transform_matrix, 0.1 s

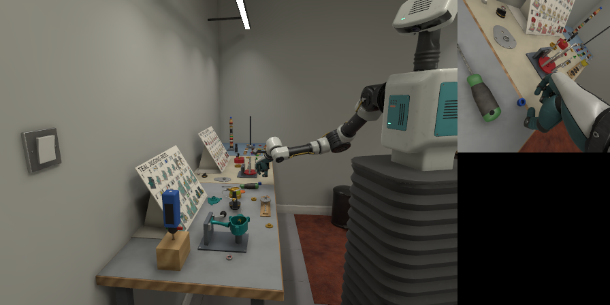R 360 -621 850, 0 0 -100, 25 -97 0, 17, tips 17 24 107, 17 69 107, 6 43 74, -10 40 66, -21 39 60. Base. Camera 709 772 1300, -11 -97 -21, -99 12 -2
matrix: 0.967 0.254 -0.001 0.360 0.254 -0.967 -0.004 -0.621 -0.002 0.004 -1.000 0.850; gripper: 0.017; thumb: 0.017 0.024 0.107; index: 0.017 0.069 0.107; middle: 0.006 0.043 0.074; ring: -0.010 0.040 0.066; little: -0.021 0.039 0.060
base: 0.000 0.000 0.000

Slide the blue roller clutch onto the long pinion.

matrix: 0.967 0.255 0.000 0.369 0.255 -0.967 -0.004 -0.622 -0.001 0.003 -1.000 0.823; middle: 0.006 0.044 0.073
